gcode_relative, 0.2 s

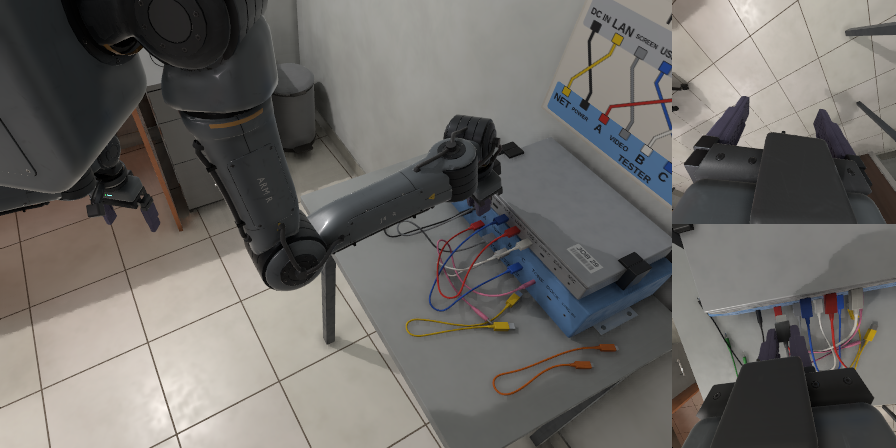R 325 -608 921, 22 -29 -93, -80 -60 0, 19. L 220 119 820, 0 0 -100, 0 -100 0, 94. Base. Camera -342 -443 1604, 63 12 -77, 19 -98 1

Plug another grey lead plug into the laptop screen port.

T1 G91 G1 X1.3 Y-4.9 Z-10.9 A0.1 B0.2 C-0.4 S0.0
